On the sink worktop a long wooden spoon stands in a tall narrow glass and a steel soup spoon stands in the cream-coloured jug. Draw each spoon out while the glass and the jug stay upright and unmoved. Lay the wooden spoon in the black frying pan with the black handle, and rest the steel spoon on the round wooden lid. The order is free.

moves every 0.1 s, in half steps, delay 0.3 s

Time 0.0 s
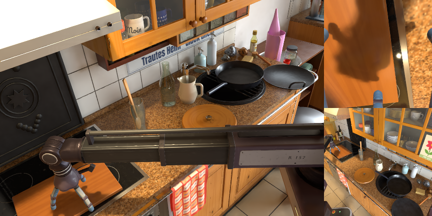C536 R403707405500600500491500400142t500418647i571541647m429541647e428645403

hold
R505500505498500500500t500506500i495497500m505497500
R510500515496500501500t500512500i490494500m510494500
R525500533490502501500t500511500i490494500m510494500
R540498553484504502500t500509499i491495499m509495499
R560496576479504505500t500506500i491495500m509495500
R575494600475506508500t500505500i490495500m510495500
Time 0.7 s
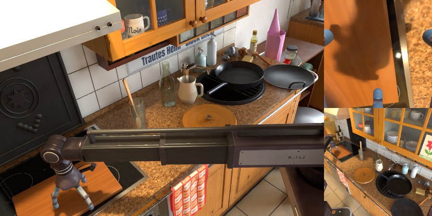C536 R405707406500600499491499400130t500427647i563537647m437537647e429645404

R588490614471506510500t500506500i490494500m510494500
R595488623472508514500t500507500i490494500m510494500
R597486625474508516500t500508500i490494500m510494500
R598484627479508519500t500508500i490494500m510494500
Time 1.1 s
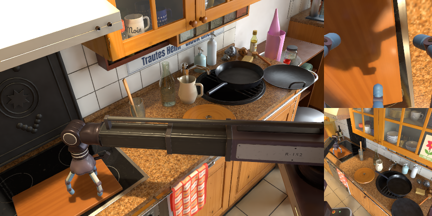C536 R415706419496599486488485402108t500435647i552530647m448530647e439645420

R595484625483508521500t500508500i490494500m510494500
R595484625485508522500t500508500i490494500m510494500
R597482625489508522500t500508500i489494500m511494500
R597482625493510523500t500510500i489494500m511494500
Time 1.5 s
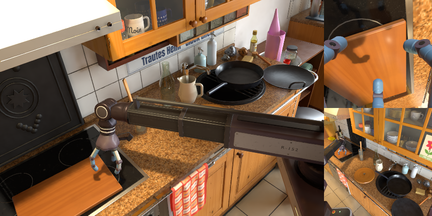C536 R431703441485595471486469406084t500445647i541524647m459523647e461645447

R597482625498510525500t500512500i494496500m506496500
R597482623500512526500t500512500i495497500m505497500
R595482623504512528500t500512500i497498500m503498500
R595482623506512527500t500501499i497498499m503498499
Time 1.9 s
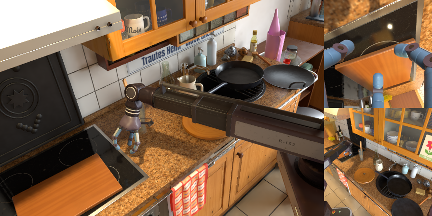C536 R448700463471589466486461409058t500455647i529517647m471517647e484645468

R595482623510514527500t500508497i487492495m513492495
R595482623512514527500t500503500i499500500m501500500
R595480621516516526500t500503501
R595478621518516526500t500502501
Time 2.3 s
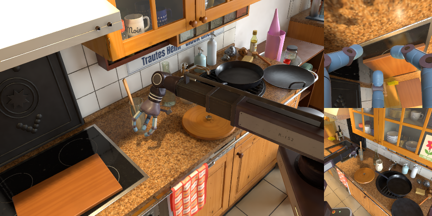C536 R464697485454584470486460409045t500466646i525514646m475514646e508645484

R595476621522518523500t500505499i494497498m506497498
R593476622524520523500t500502500i501500500m499500500
R595474621523522521500
R596476619525522519500
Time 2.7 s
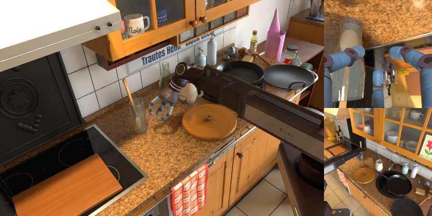C536 R480693506439577483484466407040t500470646i523514647m477514646e530645496

R598474617525524517500
R598474615524524515500
R600474613524524513500
R603474612526526510500
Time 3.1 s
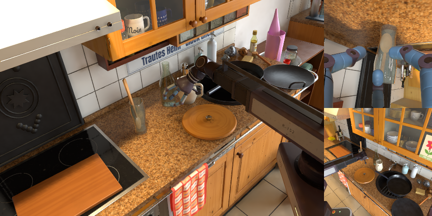C536 R496688528428570501476477406039t500472646i523513646m477513646e550645504

R603478606525526506500
R599480597523524505500
R587484582518520501500
R573488568514518500500
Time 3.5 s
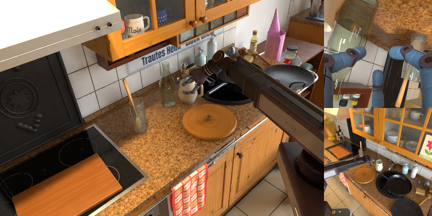C536 R514684549425562522463488408039t500472646i524513646m476513646e566645511

R554492551510514499500
R538494535508510499500
R521496519
hold
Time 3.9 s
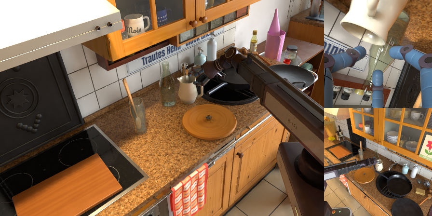C536 R528681563428558537453497412039t500472646i524513646m476513646e578645516

hold
hold
R496500503t500503500i498499500m502499500
R489500506t500503499i496498499m504498499
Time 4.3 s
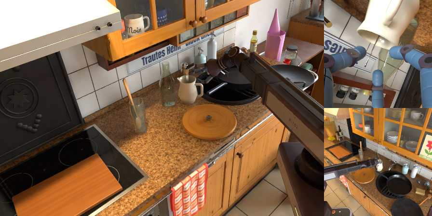C536 R532680567429557541450500413039t500472646i524513646m476513646e582645517

R478498513t500513495i484491493m516491493
R468496519500500500500t500501500i499500500m501500500
R463496522t500509497i489494495m511494495
R461498522502500502500t500496503i506504504m494504504
R464498519t500497502
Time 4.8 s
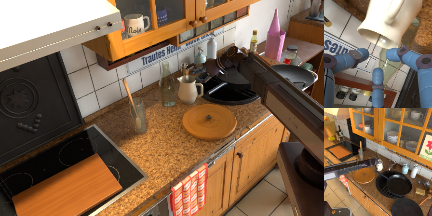C536 R530680568429557541450500414022t500480644i516509643m484509643e580645518

R470496517
R479496511500500502500
R487498508
R492500503i501500500m499500500
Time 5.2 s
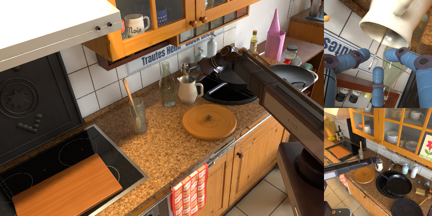C536 R524680572429556542450500414028t500477646i518511646m482511646e575645522

hold
hold
hold
R498500502t500503500i497498500m503498500
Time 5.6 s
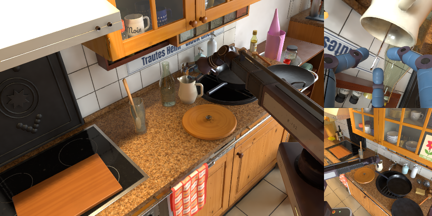C536 R521680573428556542450500414031t500476647i520512647m480512647e573645524

R496500503t500505500i495497500m505497500
Rt500505500
R496500501t500505500i495497500m505497500
R496500501t500505500i495497500m505497500
Rt500505500i495497500m505497500
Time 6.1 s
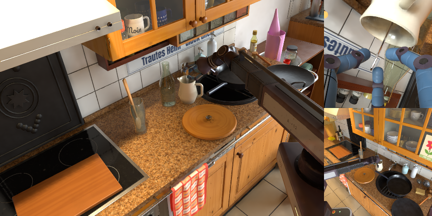C536 R521680573428556542450500414025t500480647i518510647m482510647e572645524

Rt500505500i495497500m505497500
R498502502500500498500t500505500i495497500m505497500
Rt500505500i495497500m505497500
Rt500500499i494497499m501499499
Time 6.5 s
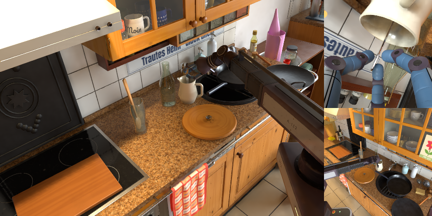C536 R520680574428556542450500414013t500486647i512507647m488507647e572645524

R498500500t500499499i494496499
Rt500513493i486491490m515491490
Rt500525486i476485480m527484480
Rt500532479i470481469m534480469
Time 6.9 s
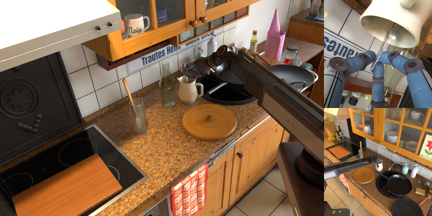C536 R520680574429556542450500414006t500487647i508506648m491506647e571645524

hold
Rt500528481i469481469
hold
R500498500m531481471
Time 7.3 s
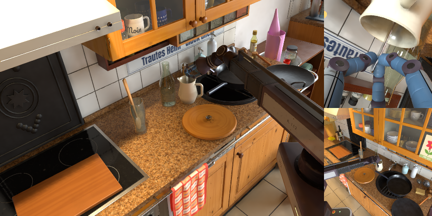C536 R520680574429556542450500414000t500490646i505504646m495505645e571645524

R500492500e500492500
R500478500e500478500
R500462500e500462500
R500446500e502452498
R500432500e504446497
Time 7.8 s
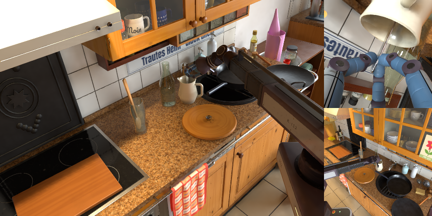C536 R520679574429556542450500414000t500490646i505505646m495505645e571645524

R500432500e504444497
R500434500e502444498
R500436500e502444498
R500438500e502444498
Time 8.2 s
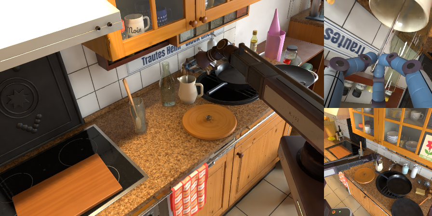C536 R520670574428555542450500414000t500490646i505505646m495505645e571637524

R500440500e500444500
R500438500e500444500
R500440500e500444500
R500446500e498444500
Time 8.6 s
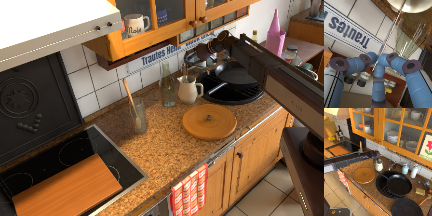C536 R520660574428555542450500414000t500490646i505505646m495505645e571627524

R500458498e496452501
R500476498498500498500
hold
hold
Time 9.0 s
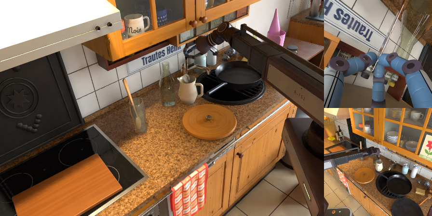C536 R520651574428556542450500414000t500490646i505505646m495505645e571617524

hold
R502496500500500502500
R508492497503502504500
R515484494505502507500
R523476491508502511500
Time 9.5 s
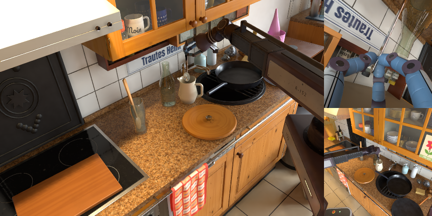C536 R520649574429556541450500414000t500490646i505505646m495505645e571614524

R532468485507502517500
R540464480503504522500
R541468476494508525500
R541478476481512525500
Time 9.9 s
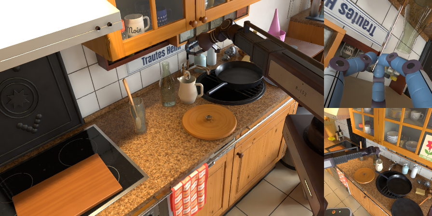C536 R523646573426552544449500414000t500490646i505505646m495505645e574614522

R535490477469516525500
R535500477461516522500
R537508474455518521500
R540512470448520520500
